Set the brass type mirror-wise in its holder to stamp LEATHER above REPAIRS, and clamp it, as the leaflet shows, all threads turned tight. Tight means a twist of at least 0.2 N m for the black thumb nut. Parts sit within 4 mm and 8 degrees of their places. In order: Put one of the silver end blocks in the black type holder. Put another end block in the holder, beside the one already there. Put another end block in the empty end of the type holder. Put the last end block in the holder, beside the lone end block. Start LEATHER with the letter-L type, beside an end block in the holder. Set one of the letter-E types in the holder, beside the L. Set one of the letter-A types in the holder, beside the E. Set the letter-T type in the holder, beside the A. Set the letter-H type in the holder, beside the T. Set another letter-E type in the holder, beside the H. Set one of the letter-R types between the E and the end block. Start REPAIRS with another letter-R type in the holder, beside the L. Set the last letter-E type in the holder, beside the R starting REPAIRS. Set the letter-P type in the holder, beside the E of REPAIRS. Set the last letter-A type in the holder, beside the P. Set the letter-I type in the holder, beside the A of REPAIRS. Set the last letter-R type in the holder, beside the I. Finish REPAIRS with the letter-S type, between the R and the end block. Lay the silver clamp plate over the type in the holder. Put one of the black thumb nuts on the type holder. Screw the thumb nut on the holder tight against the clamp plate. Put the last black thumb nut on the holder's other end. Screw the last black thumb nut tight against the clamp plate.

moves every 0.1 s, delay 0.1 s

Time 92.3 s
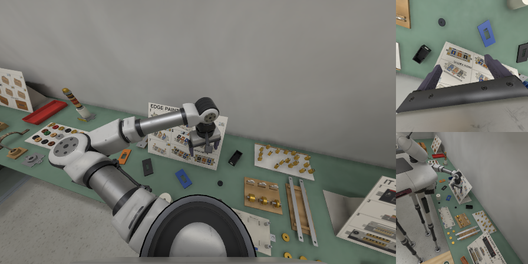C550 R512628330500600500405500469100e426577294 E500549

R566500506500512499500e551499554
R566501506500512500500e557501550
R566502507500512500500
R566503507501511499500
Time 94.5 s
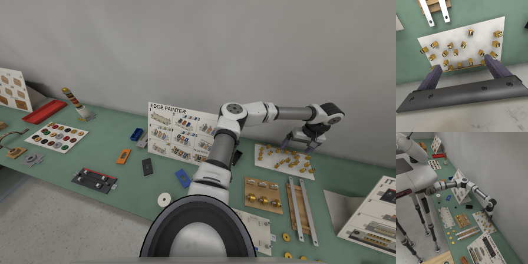C550 R621641343500600501403500525100e531580333 E500549

hold
hold
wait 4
R495505498499512500460
R490510496499524501460
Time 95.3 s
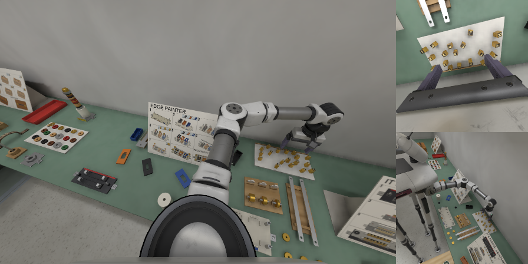C550 R620641343500600501403500525100e531580333 E500549

R488511495500533501460
R488511495500538500500
R488511496500539500500
R490510496500540500460
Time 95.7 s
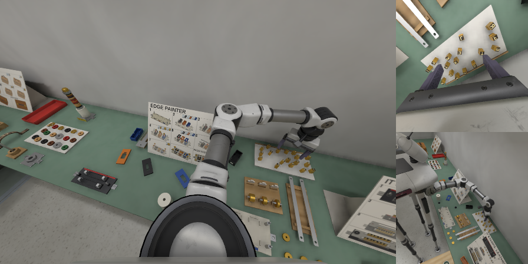C550 R616645341500600500425500566086e526582334 E500549

R490509496500540500460
R490509497500540500461
R490510497500540500500
R490510496500540500500
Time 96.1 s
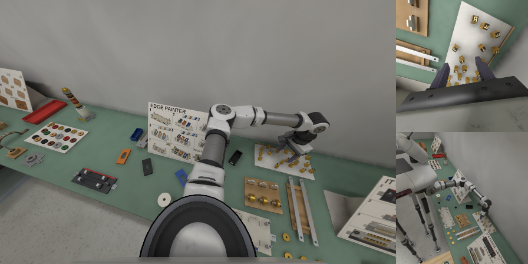C550 R611650340500600500476500597058e522583335 E500549

R489510496500539500500e488506502
R488510496500537500500e487506502
R489510496500530500500e490506501
R491509497500522500500
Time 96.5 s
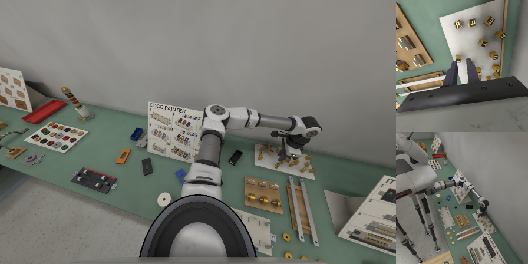C550 R606653338500600500535500594021e517585336 E500549

R495506498500512500500
hold
hold
hold
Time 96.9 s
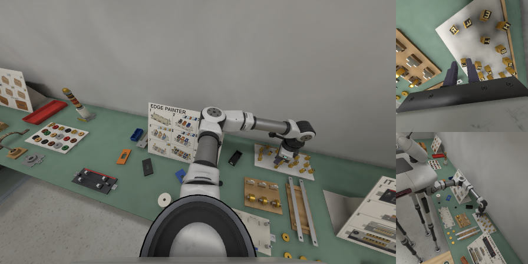C550 R604658337500600500553500585021e515587336 E500549

hold
hold
R500500499
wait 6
R507507496
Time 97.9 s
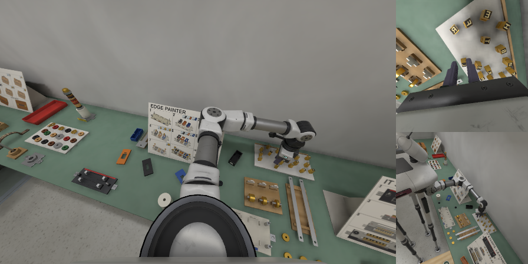C550 R604657337500600500553500585021e515587336 E500549

R513515493500501500500
R510516495
R503512498
R500510500
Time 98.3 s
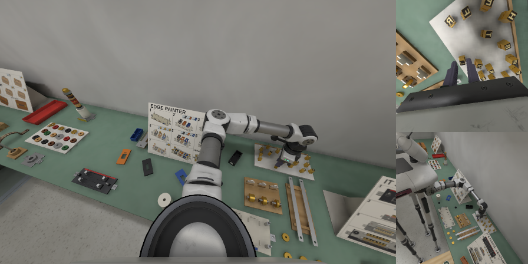C550 R607662335500600500554500584021e519590335 E500549

R500510500
R500508500
R500505500
hold
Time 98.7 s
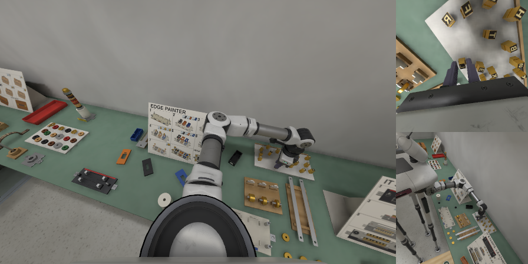C550 R608666335500600500554500584021e519592335 E500549

hold
R500500500500500500479
hold
hold
hold
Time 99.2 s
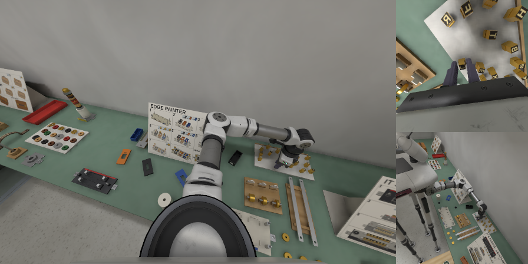C550 R608667335500600500554500584020e519592335 E500549

hold
hold
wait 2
R499481500
R495464499
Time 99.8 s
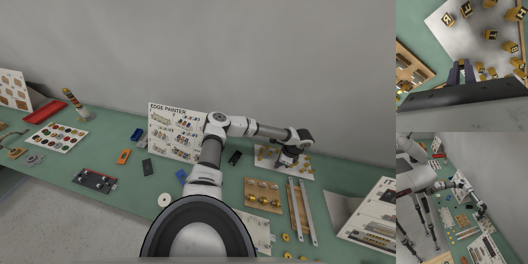C550 R607666335500600500554500584012e519592335 E500549

R475461495500499500500
R453469490
R440478489499498500500
R436486488
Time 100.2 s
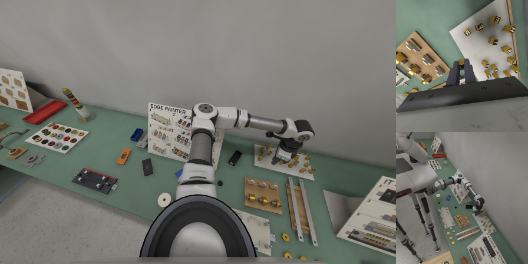C550 R594651332501600501553499585012e508584337 E500549

R435491487499498501500
R435493487500498501500e436495489
R434494487500497501500e435497483
R434494488
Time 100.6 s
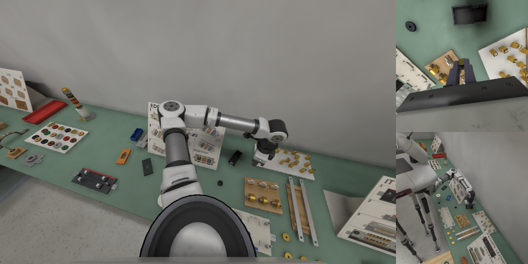C550 R566646326500600501550499586012e480579334 E500549

R434494490499498501500
R434496492499497501500
R433496495500497500500
R433497497500497500500e436496444
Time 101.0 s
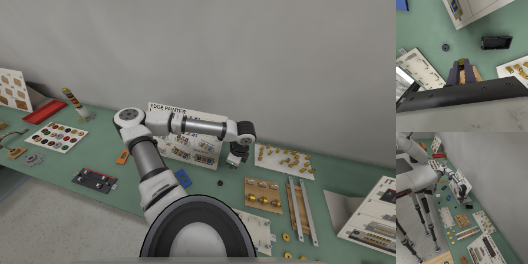C550 R537644321500600500547500588012e451577321 E500549

R433498501499497501500e442497439
R433499504499497501500e451496435
R433499504500497501500
R433500500500497501500
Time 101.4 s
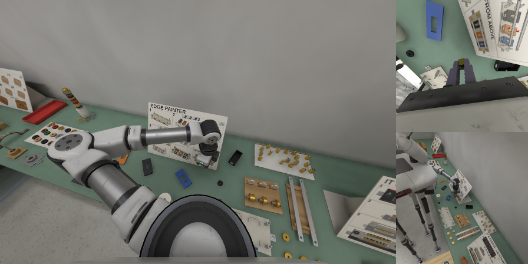C550 R508643321500600500543500590012e426575294 E500549

R434500494500497500500
R435500489500497500500
R435500486500497501500e488497425
R435501485500497501500
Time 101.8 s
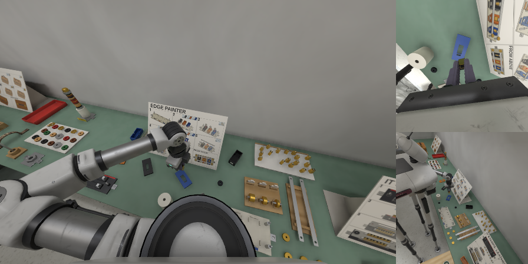C550 R479643318500600500539500592012e414572261 E500549

R435503489500497501500
R434504493500497501500
R434505496500497501500
R434505499500497501500e505505473
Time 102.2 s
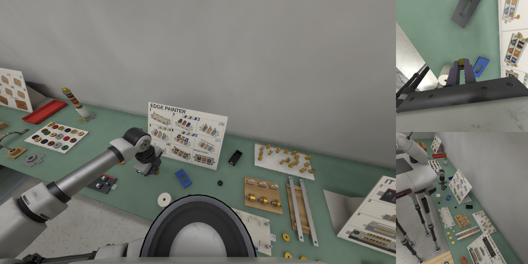C550 R450644312500600500535500594012e414571233 E500549

R434505501500498500500
R434506502500498500500
R434507503500497501500
R434507504
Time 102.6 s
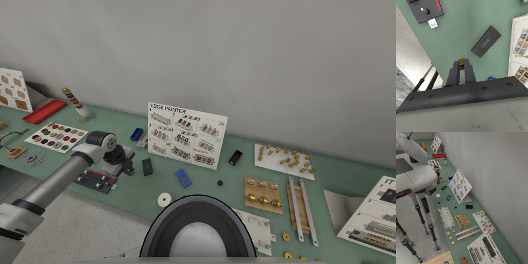C550 R421647312501600500531500595012e416573224 E500549

R434507505500498501500
R435509505500498501500
R437511505500498501500
R443514505
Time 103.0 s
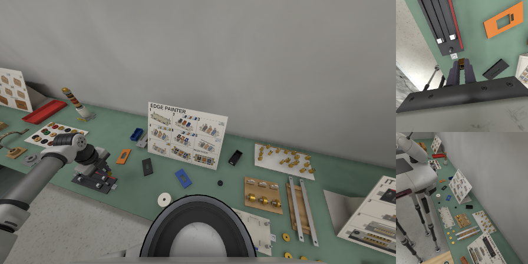C550 R392650313500600500528500596012e415576227 E500549

R461520504500499501500
R481524503
R494516503
hold
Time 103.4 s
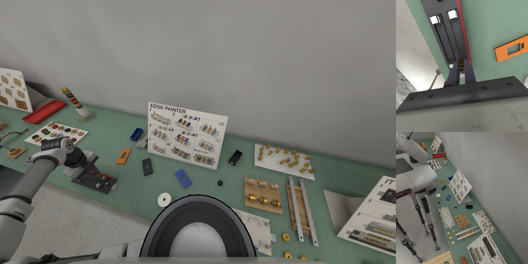C550 R378659313500600499527501596012e414581233 E500549

hold
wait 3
R500500501
hold
R500500501
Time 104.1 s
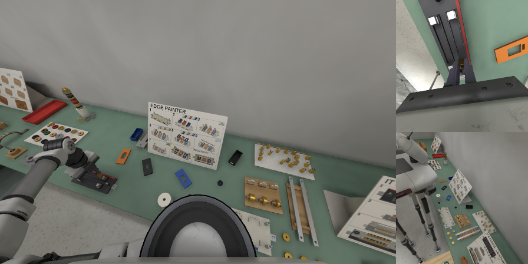C550 R378659314500600500527500596012e414582234 E500549

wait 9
R500500499
hold
hold
hold
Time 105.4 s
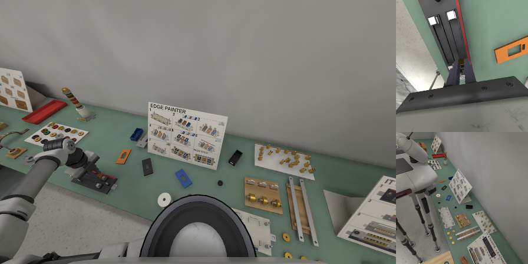C550 R378659314500600500527500596012e414582234 E500549

R500505500501499500500
R499509500
R499511500
R500510500
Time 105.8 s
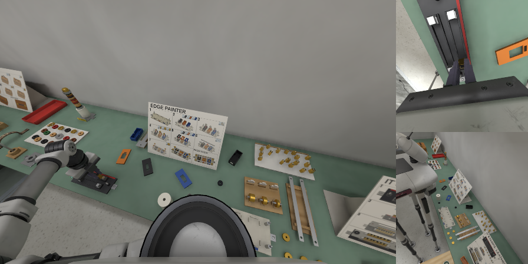C550 R378662314500600501526500597012e414583234 E500549

R501509500
R500507500
R500505500
R500504499e500507501
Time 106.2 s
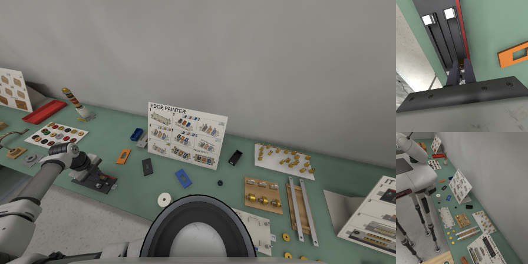C550 R378666314500600501526499597012e414585234 E500549

R502503499e500505500
R503502498
hold
R501502499
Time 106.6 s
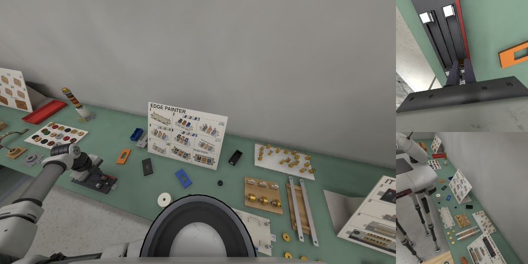C550 R378666314499600501526499596012e414587234 E500549

hold
hold
R500502499499500499510
R500502499499500499509
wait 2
